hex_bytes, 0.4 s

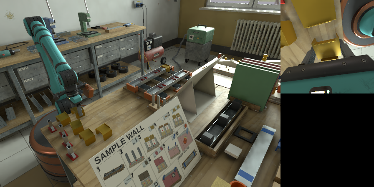R -401 635 826, 0 100 0, -70 0 71, 66. Base. Camera 664, -2 53 85, 100 4 0

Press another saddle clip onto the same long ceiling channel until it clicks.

5B77D65BE8008008007CE800800800
